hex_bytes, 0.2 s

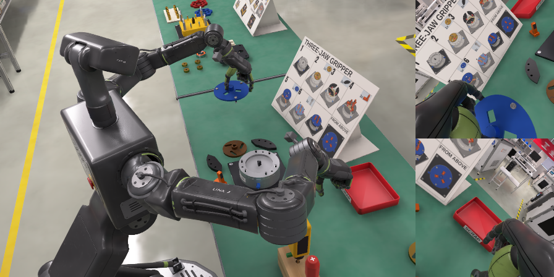R 247 914 846, -1 100 1, 92 1 39, 33, tips 15 14 124, 15 79 126, 6 44 74, -10 40 66, -21 39 60. L 12 851 1328, -16 99 1, -98 -17 8, 48, tips 15 -4 125, 15 -90 126, 6 -45 63, -10 -43 56, -22 -42 51. Base. Camera 1003, -8 63 77, 99 12 0

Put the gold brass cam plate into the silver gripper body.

7D080C80B7FE7F67FFA958008008008008008008008008008008008008008008008207E37F47F87F87FFA6A80080080080080080080080080080080080080080080087060B88A
